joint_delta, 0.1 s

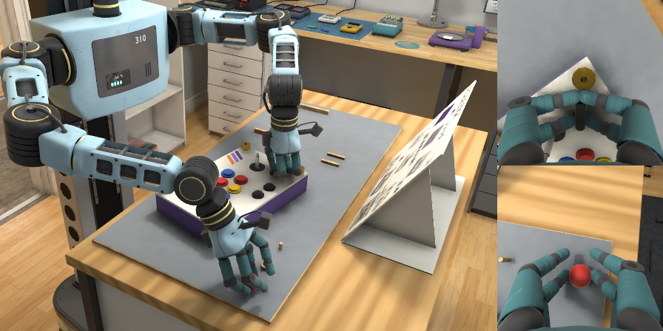R joints 84 35 -93 65 -98 52 -78, 696 -204 38, 49 18 -85, 35 -94 0, 27, tips 18 -22 131, 19 21 131, -19 22 131, -19 -22 131. L joints 97 21 -102 76 -84 83 17, 544 88 58, 3 4 -100, 79 -61 0, 0, tips 19 6 108, 19 -7 108, -19 -13 108, -19 14 108. Torso joints 654. Base. Camera 1082 -743 679, -52 68 -52, 78 63 3

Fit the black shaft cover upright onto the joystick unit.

R500501500501500500501501t500500500i500501501m500484494r500516494 L508500504500504509500500t499500500i500501499m500501499r500499499
